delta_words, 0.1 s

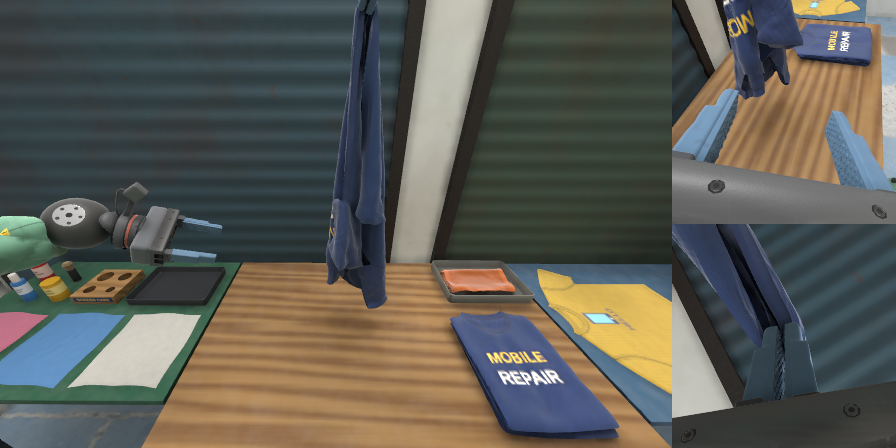R 54 -134 539, -25 60 76, -94 -35 -3, 4. L -258 278 419, 89 37 28, 18 28 -94, 70. Base. Head 0 29. Camera 1533, 0 48 87, 100 0 0

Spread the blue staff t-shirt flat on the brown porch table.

R left 1 away 6 cw 6 close 4 L right 0
